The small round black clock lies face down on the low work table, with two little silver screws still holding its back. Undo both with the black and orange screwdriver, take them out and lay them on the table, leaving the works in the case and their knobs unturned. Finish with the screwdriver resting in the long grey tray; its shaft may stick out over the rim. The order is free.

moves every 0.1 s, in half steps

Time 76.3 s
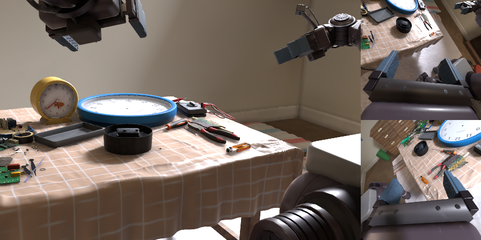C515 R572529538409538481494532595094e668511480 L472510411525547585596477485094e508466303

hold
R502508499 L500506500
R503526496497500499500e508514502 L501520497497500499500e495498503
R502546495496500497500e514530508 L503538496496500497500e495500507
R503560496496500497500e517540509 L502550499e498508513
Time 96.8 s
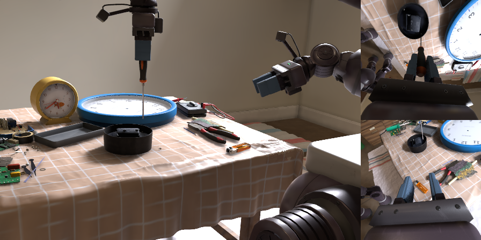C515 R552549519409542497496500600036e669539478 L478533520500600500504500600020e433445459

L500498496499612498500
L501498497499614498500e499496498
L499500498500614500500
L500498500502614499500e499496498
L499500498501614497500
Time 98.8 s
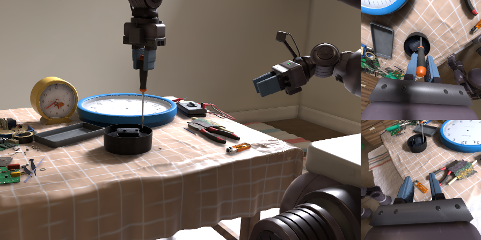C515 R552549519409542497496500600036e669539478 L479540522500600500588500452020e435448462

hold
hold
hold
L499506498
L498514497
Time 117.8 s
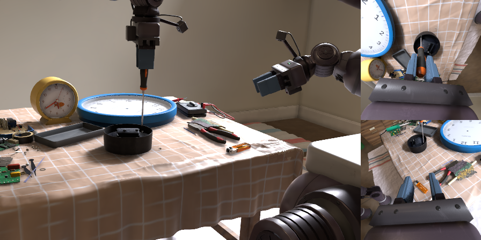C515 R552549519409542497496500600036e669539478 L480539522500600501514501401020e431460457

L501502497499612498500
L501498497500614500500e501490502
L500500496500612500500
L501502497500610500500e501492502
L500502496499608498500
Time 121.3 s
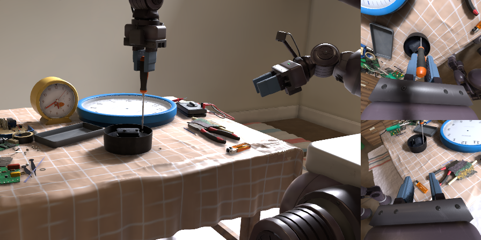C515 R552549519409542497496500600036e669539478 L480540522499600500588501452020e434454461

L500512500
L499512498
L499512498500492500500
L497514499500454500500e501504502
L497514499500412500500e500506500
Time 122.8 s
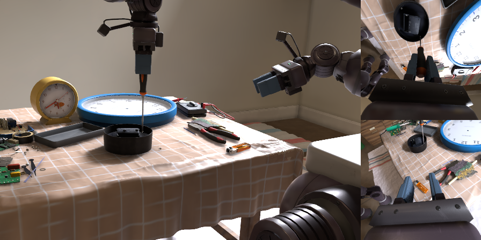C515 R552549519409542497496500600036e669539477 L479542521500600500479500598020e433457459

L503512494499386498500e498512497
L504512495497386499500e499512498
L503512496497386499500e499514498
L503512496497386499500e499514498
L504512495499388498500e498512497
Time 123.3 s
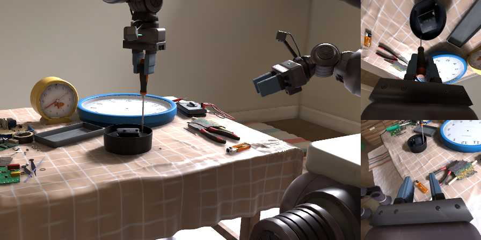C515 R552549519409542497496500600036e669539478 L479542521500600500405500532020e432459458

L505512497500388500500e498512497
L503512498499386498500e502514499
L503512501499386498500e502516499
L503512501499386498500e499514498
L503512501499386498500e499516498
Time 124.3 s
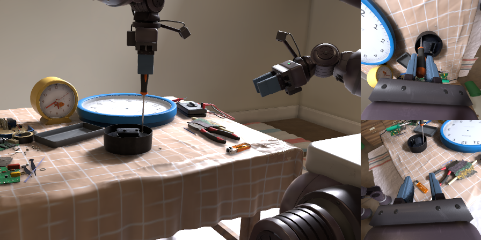C515 R552549519409542497496500600036e669539478 L480542522499600500517500402020e432464457

L498510501500394500500e500514496
L497504499500432500500e500506496
L499494498
L502484499
L503478501
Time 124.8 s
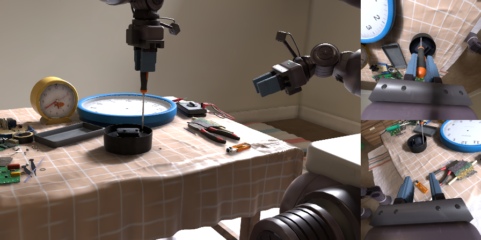C515 R552549519409542497496500600036e669539478 L480540522500600500554500416020e432464456

L500486500
hold
hold
hold
L502492499502544499500
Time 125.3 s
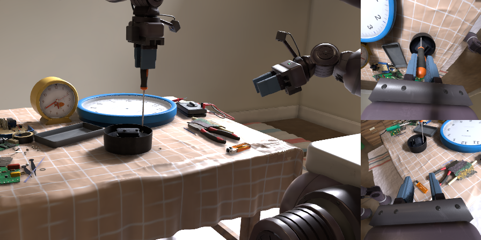C515 R552549519409542497496500600036e669539478 L480539522500600500552500414020e432463456

L502484499502590499500e497484499
L502478499500608500500e498478501
L503480496499610498500e500484500
L499488494499610498500e498486497
L498496492500610500500e498490497
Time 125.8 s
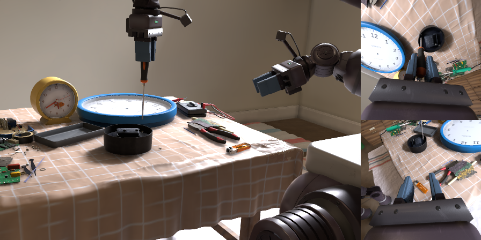C515 R552549519409542497496500600036e669539478 L480534521500600500465500406020e431459455

L494500490500610500500e496494493
L490500485499610498500e492492486
L485500481499610498500e490490483
L483500477502610499500e487488477
L480500477502608499500e488490475
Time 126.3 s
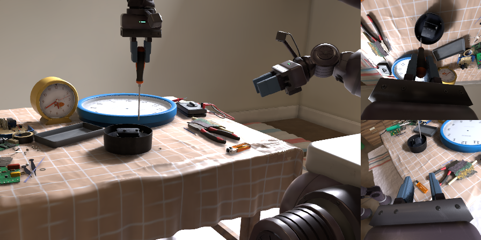C515 R552549519409542497496500600036e669539478 L477534516500600501401500490020e429456452

L479500475499606498500e488490475
L478500473500606500500e490488474
L476502472500606500500e489490472
L474500473500606500500e489490472
L476502474499604498500e489490472
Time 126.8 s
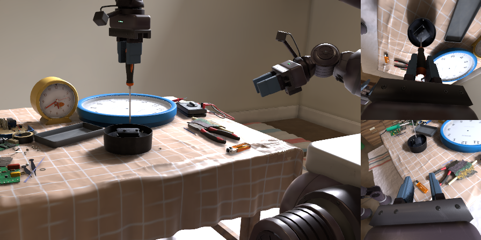C515 R552549519409542497496500600036e669539478 L470534509500600500436500577020e426454444

L477500476499604498500e491492471
L479498475502606499500e492490473
L477500476502606499500e493488474
L479502479500604500500e494494476
L483498482500604500500e496494480
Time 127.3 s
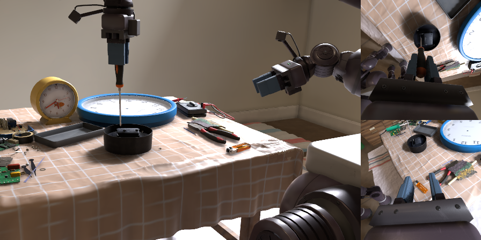C515 R552549519409542497496500600036e669539478 L465534504500600500517500598020e424451437

L486500483500606500500e495492482
L488500486499608498500e497492486
L491500489499610498500e497496486
L494498494502610499500e499494494
L498502497502610499500e500492500
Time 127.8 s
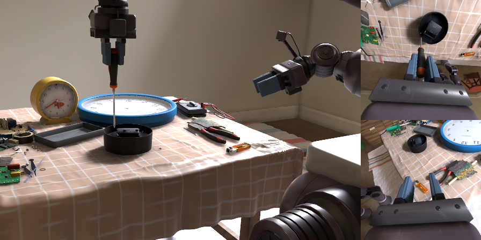C515 R552549519409542497496500600036e669539478 L462534500500600500596500529020e423449433

L500502500500610500500
L503496501500596500500
L503500501499556498500
L500502500499520498500
hold
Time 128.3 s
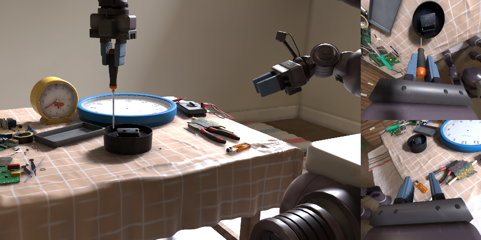C515 R552549519409542497496500600036e669539478 L463534500500600500597500474020e423449434

L500498500
hold
hold
L497506504500504500500
L495516507500512500500
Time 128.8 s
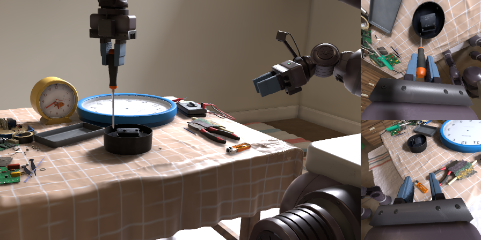C515 R552549519409542497496500600036e669539478 L462535501500600500596500472020e423449434

L494524506500516500500
L497522504500518500500
L500516500502512499500
L500512500
L500506500500502500500
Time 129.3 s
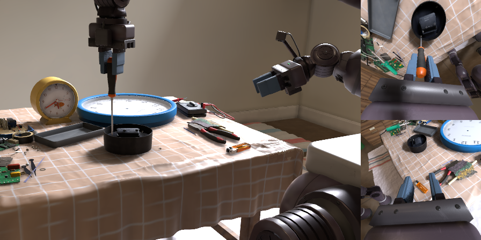C515 R552549519409542497496500600036e669539478 L462540501500600500593500462020e423452435

hold
hold
hold
L499508498
L497514499
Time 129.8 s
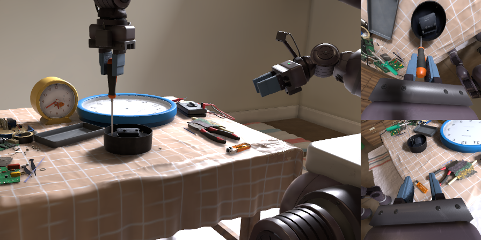C515 R552549519409542497496500600036e669539478 L462541501500600500592500462020e423452436

L499514498
L500510500
L500508500
L500508500
Le502498503
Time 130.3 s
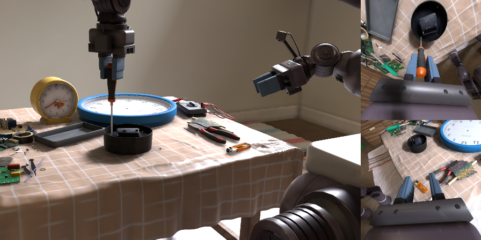C515 R552549519409542497496500600036e669539478 L462543501500600500592500462020e423453437

hold
hold
hold
L499510498
L499512498500492500500
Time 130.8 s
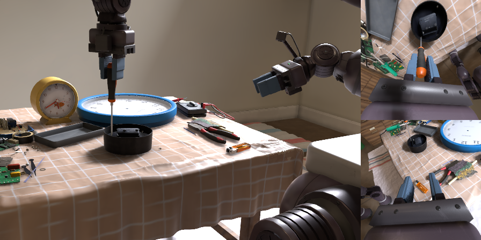C515 R552549519409542497496500600036e669539477 L462543501500600500593500462020e424453437

L499514498501454502500
L496514497501412502500e499508498
L495514496500392500500e499506498
L495514496498386501500e499508498
L496514497498386501500e498512497
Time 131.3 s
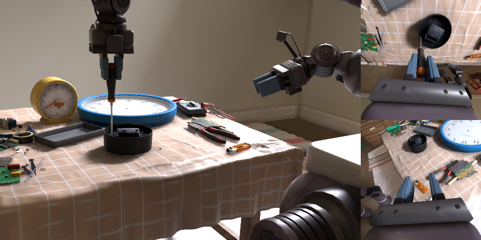C515 R552549519409542497496500600036e669539477 L461543501499600500590501543020e423454436

L497514495500386500500e499510498
L499514494500386500500
L499512494500386500500
L499512494499386498500
L502514495499386498500e500510496
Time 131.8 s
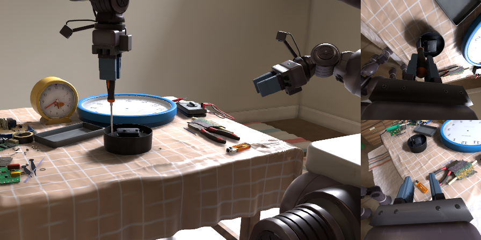C515 R552549519409542497496500600036e669540478 L461543500500600500509500600020e423456434

L503514496500388500500e501504502
L504512495498388501500
L503512496500386500500
L503514496500386500500
L503514498500386500500e499510498
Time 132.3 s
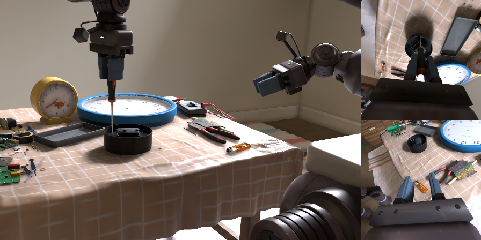C515 R552549519409542497496500600036e669539478 L461543500500600500426500567020e422457433

L503512498500386500500e501508502
L504514500500386500500e500510500
L502514499499386498500e500510500
L503514501499386498500
L503512501500386500500
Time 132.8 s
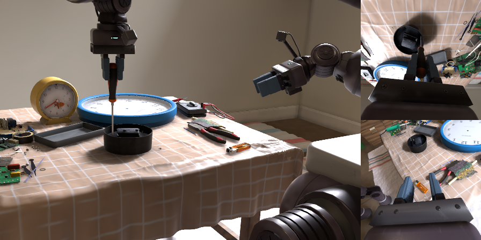C515 R552549519409542497496500600036e669539478 L462543500500600500408500460020e422458433

L503512501500388500500
L501512502499388498500e501508502
L501512502499386498500
L501512502500386500500
L501512502500386500500
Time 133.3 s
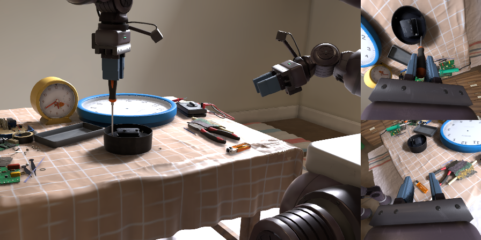C515 R552549519409542497496500600036e669539478 L462543501499600500487500401020e422461433

L499512503500386500500e500510500
L498512501502386499500e502510499
L498512501502394499500e501508497
L498504501500432500500
L500496500500478500500
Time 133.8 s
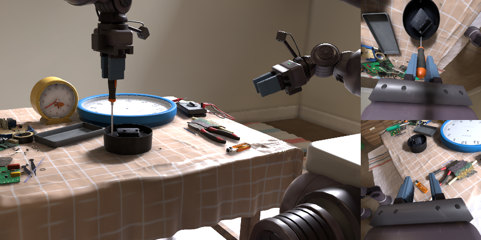C515 R552549519409542497496500600036e669539478 L462543501500600500563500422020e422462432

L499486498500518500500
L501478497502548499500
L502484499502578499500
L502496499500600500500e500488504
L502500499500610500500
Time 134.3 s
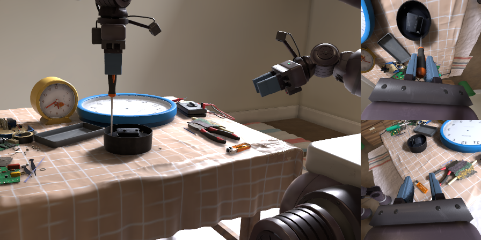C515 R552549519409542497496500600036e669539478 L462539501500600501505501400020e422460431

L503500496499614498500
L500500496499612498500
L500502496500610500500e500492500
L501502497502608499500
L499500498501608497500
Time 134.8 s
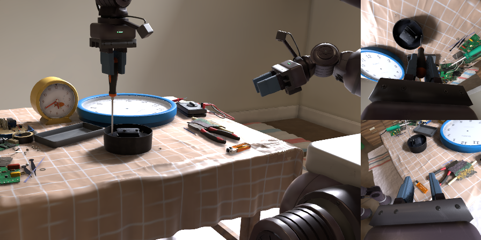C515 R552549519409542497496500600036e669539478 L462539500500600501417501444020e422458431

L496500497499608498500e500494500
L496500497500610500500
L496500497500610500500e500488504
L496502497500608500500
L498500501502608499500
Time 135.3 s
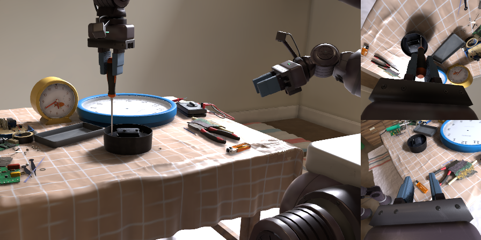C515 R552549519409542497496500600036e669539478 L462540500500600500408500540020e422456432

L498498501502608499500
L497500502500608500500e501492506
L497502502500610500500
L499500503499610498500
L498500501499608498500
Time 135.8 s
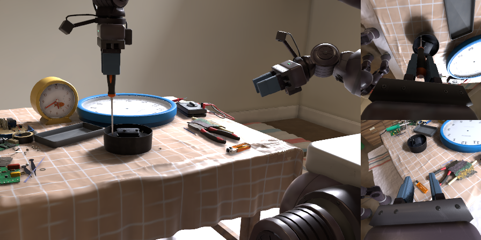C515 R552549519409542497496500600036e669539478 L461539500500600500475500597020e422455432

L499500503502608499500e503494505
L499500503502608499500
L500498504502610499500
L499502503500612500500e501498506
L499502503500612500500
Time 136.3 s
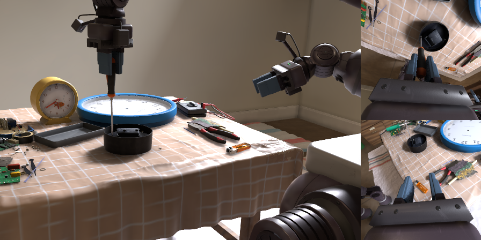C515 R552549519409542497496500600036e669539477 L461540501500600500576500565020e423454433

L502498503500614500500e501494506
L504500503499614498500
L504500503499614498500e501492506
L503500501502604499500
L503498501502572499500
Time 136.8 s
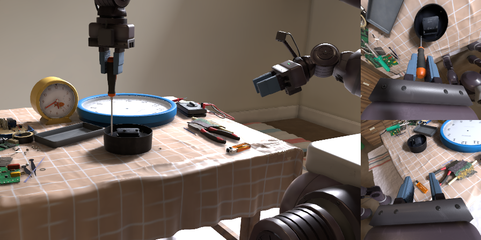C515 R552549519409542497496500600036e669539478 L462539501499600500596501472020e423453435

L502500499500540500500
hold
L500500500500504500500
hold
hold
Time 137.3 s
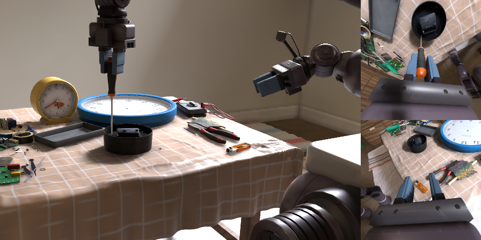C515 R552549519409542497496500600036e669539478 L462539501499600500592501462020e423453435

L501510497
L501518497
L501518497
L500512500
L500512500
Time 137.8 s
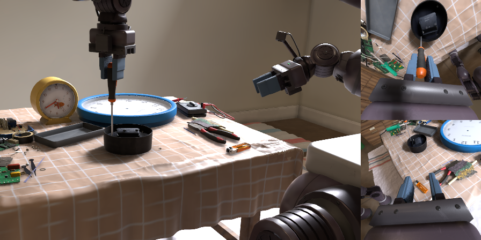C515 R552549519409542497496500600036e669539478 L462543501499600500592501462020e423455435

L500512500500492500500e501500506
L499514498500454500500e501500506
L496514497500414500500
L495514496500392500500
L495514496500386500500
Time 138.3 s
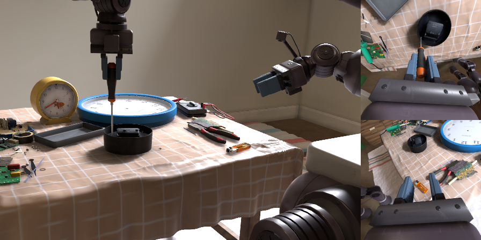C515 R552549519409542497496500600036e669539477 L461543501500600500599500513020e423455435

L497514495498386501500e499508498
L497514495498386501500
L499514494498386501500
L501514493500386500500
L501514493500388500500e500508496
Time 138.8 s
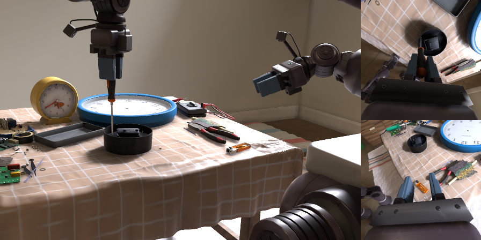C515 R552549519409542497496500600036e669540478 L461543500499600500529500596020e422457433

L502514495499388498500e500508496
L502514495499386498500e501512497
L503514496497386499500e499510498
L504514495497386499500e500510500
L504514495500386500500e500510500
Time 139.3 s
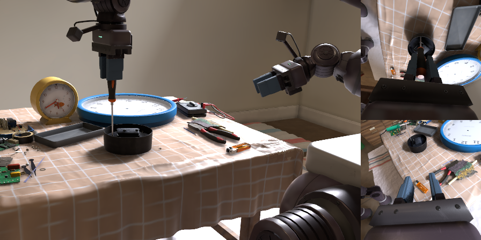C515 R552549519409542497496500600036e669539477 L462543500500600500433500574020e422458433

L504514495500386500500
L503514498497388499500
L503514498499388498500
L503514498499386498500e501508502
L502514499499386498500
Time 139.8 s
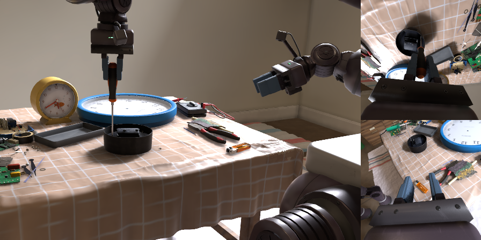C515 R552549519409542497496500600036e669539478 L462543500500600501402500480020e422460432

L503514501497386499500
L503514501500386500500
L503514501500386500500e501510502
L503514501499386498500
L501514502499386498500
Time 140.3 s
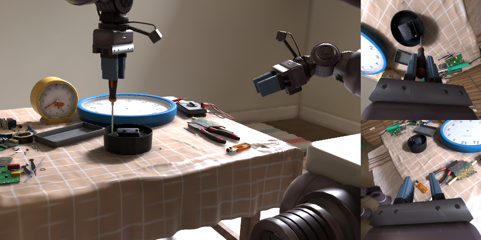C515 R552549519409542497496500600036e669539478 L463542500499600500467500405020e422462432

L501514502500388500500
L498514501500388500500e502512499
L498514501500386500500e500506500
L498514501500394500500
L498506501500432500500
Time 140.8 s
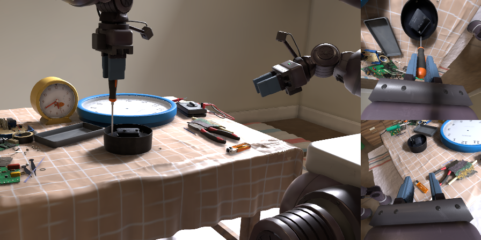C515 R552549519409542497496500600036e669539478 L462542501499600500559500420020e422464432

L499496498502478499500
L499488498502518499500
L502480499500546500500
L502486499500578500500
L501494497499602498500e501488502
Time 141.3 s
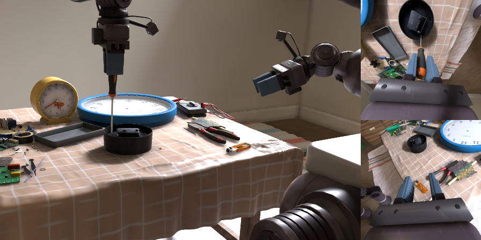C515 R552549519409542497496500600036e669539478 L462540501500600501525501403020e422463430

L503500496499612498500
L503500496500612500500
L500504496500612500500e499492503
L499502498501610497500
L499498498501608497500
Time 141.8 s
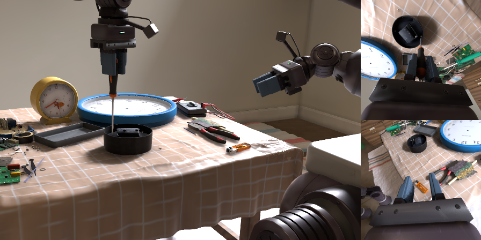C515 R552549519409542497496500600036e669539478 L463540500501600500430501429020e422460430

L498500497500608500500e500492500
L498500497500608500500
L499500498500608500500
L496502497500608500500e499496498
L496502500499610498500
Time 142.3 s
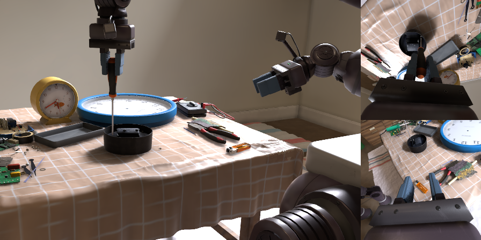C515 R552549519409542497496500600036e669539478 L462540499500600500402500521020e422459430

L496500500501610497500e499488503
L497500499502608499500
L498498501502608499500
L498498501500608500500
L497502502500608500500e502492508
